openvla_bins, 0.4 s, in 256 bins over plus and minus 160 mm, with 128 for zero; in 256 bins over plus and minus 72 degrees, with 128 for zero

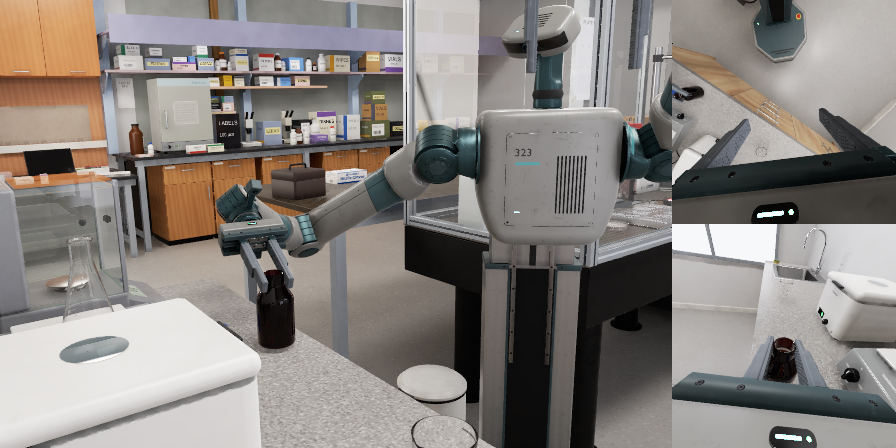R -109 104 1035, 40 56 -72, -90 11 -42, 37. L 352 -231 817, 3 98 21, 98 1 -19, 128. Camera 1351, -3 -98 -21

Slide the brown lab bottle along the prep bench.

175 140 64 128 128 128 56 128 128 128 128 128 128 255
